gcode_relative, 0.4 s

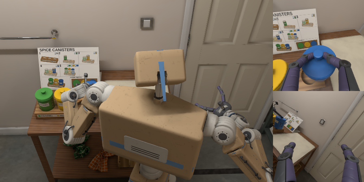R 356 -179 374, 66 75 -7, 70 -57 43, 126, tips 0 -74 146, 0 74 147. L 332 526 234, 80 23 -55, 28 -96 0, 21, tips 0 18 146, 0 -19 147. Base. Camera -784 -208 1457, 67 25 -70, 37 -93 1

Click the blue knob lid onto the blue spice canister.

T1 G91 G1 X0.0 Y0.2 Z0.0
T2 G91 G1 X-12.9 Y41.0 Z-0.9 A-1.5 B4.9 C-3.5 S5.9
